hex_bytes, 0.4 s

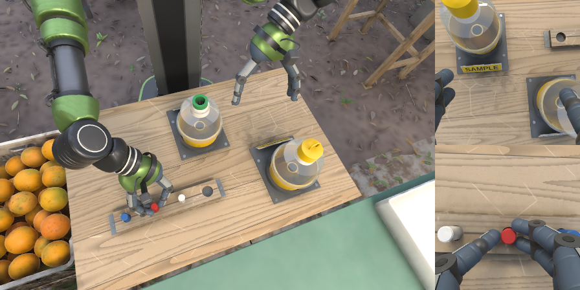R -110 593 117, 15 90 -41, -89 -6 -44, 13, tips 0 -16 145, 12 13 147, -12 14 146. L 142 431 337, 7 91 -40, -98 0 -18, 120, tips 0 69 146, 12 -68 147, -12 -68 147. Camera 635, 7 90 43, 100 -7 0

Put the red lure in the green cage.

8017FB7F9800800800FFF8008257F28007E57F48007DE7F38008008008008008000B2800800800800800800800800800
